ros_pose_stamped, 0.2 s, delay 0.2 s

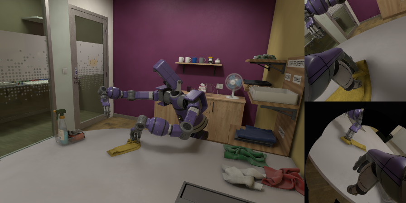R 587 -349 133, 1 8 -100, 19 98 9, 46, tips 15 16 125, 21 77 126, 4 78 126, -13 78 122. L 540 50 32, -2 -9 -100, 19 98 -9, 26, tips 15 -27 125, 21 -68 126, 4 -68 125, -13 -68 121. Base. Camera 1229 1098 617, -60 -77 -22, -79 61 4
right_pose: {position: {x: 0.5868, y: -0.3490, z: 0.1325}, orientation: {x: 0.096, y: 0.994, z: 0.043, w: 0.003}}
right_gripper: {position: 0.0463}
right_thumb: {thumb_x: 0.0148, thumb_y: 0.0162, thumb_z: 0.1246}
right_index: {index_x: 0.0214, index_y: 0.0771, index_z: 0.1255}
right_middle: {middle_x: 0.0041, middle_y: 0.0780, middle_z: 0.1256}
right_ring: {ring_x: -0.0129, ring_y: 0.0776, ring_z: 0.1218}
left_pose: {position: {x: 0.5397, y: 0.0501, z: 0.0318}, orientation: {x: -0.096, y: -0.994, z: 0.044, w: 0.004}}
left_gripper: {position: 0.0260}
left_thumb: {thumb_x: 0.0150, thumb_y: -0.0265, thumb_z: 0.1246}
left_index: {index_x: 0.0212, index_y: -0.0676, index_z: 0.1256}
left_middle: {middle_x: 0.0040, middle_y: -0.0675, middle_z: 0.1253}
left_ring: {ring_x: -0.0130, ring_y: -0.0679, ring_z: 0.1211}
base: {forward: 0.0000, left: 0.0000, turn_left: 0.000}

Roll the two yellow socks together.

right_pose: {position: {x: 0.5869, y: -0.3490, z: 0.1326}, orientation: {x: 0.096, y: 0.994, z: 0.043, w: 0.003}}
right_gripper: {position: 0.0461}
right_thumb: {thumb_x: 0.0150, thumb_y: 0.0168, thumb_z: 0.1246}
right_index: {index_x: 0.0214, index_y: 0.0772, index_z: 0.1255}
right_middle: {middle_x: 0.0041, middle_y: 0.0772, middle_z: 0.1255}
right_ring: {ring_x: -0.0129, ring_y: 0.0778, ring_z: 0.1219}
left_pose: {position: {x: 0.5402, y: 0.0521, z: 0.0432}, orientation: {x: -0.095, y: -0.995, z: -0.014, w: -0.001}}
left_gripper: {position: 0.0344}
left_thumb: {thumb_x: 0.0149, thumb_y: -0.0226, thumb_z: 0.1245}
left_index: {index_x: 0.0212, index_y: -0.0710, index_z: 0.1255}
left_middle: {middle_x: 0.0040, middle_y: -0.0710, middle_z: 0.1253}
left_ring: {ring_x: -0.0130, ring_y: -0.0717, ring_z: 0.1211}
base: {forward: 0.0000, left: -0.0001, turn_left: 0.000}
